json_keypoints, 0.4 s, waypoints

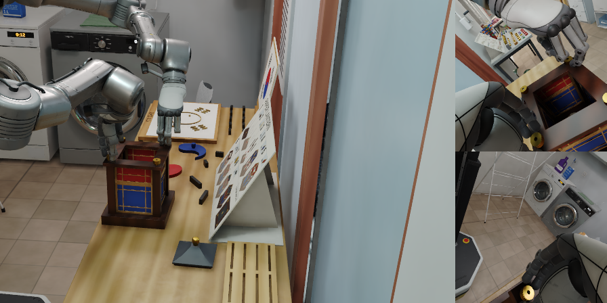R 459 -48 199, 1 -1 -100, -49 87 -1, 24, tips 15 30 134, 25 70 135, 7 71 136, -11 44 71. L 580 77 202, -1 2 -100, -10 99 2, 24, tips 15 -30 134, 26 -71 136, 7 -71 135, -11 -43 71. Base. Camera 848 -1397 842, -6 91 -41, 100 9 4
{"right": {"points": [457.3, -47.7, 319.2, 469.8, -67.5, 199.5, 448.1, -29.2, 199.0], "thumb": [15.3, 30.3, 133.7], "index": [25.5, 70.3, 135.2], "middle": [6.5, 70.8, 135.7], "ring": [-11.1, 43.6, 70.6]}, "left": {"points": [581.7, 74.3, 321.6, 578.2, 99.1, 202.1, 582.6, 55.1, 201.1], "thumb": [15.3, -30.4, 133.9], "index": [25.7, -71.0, 135.6], "middle": [6.8, -70.6, 135.4], "ring": [-10.9, -43.4, 70.9]}, "base": [0.0, 0.0, 0.000]}

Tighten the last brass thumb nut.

{"right": {"points": [458.6, -46.0, 318.9, 481.0, -50.9, 199.1, 438.0, -41.6, 198.8], "thumb": [15.3, 30.4, 134.5], "middle": [6.6, 70.7, 135.8], "ring": [-11.1, 43.3, 70.9]}, "left": {"points": [578.6, 75.2, 320.2, 560.6, 88.7, 200.2, 596.6, 62.3, 200.1], "thumb": [15.1, -30.4, 133.9], "index": [25.6, -71.0, 135.6], "middle": [6.8, -70.5, 135.4], "ring": [-10.9, -43.7, 70.6]}, "base": [-0.2, 0.0, 0.000]}
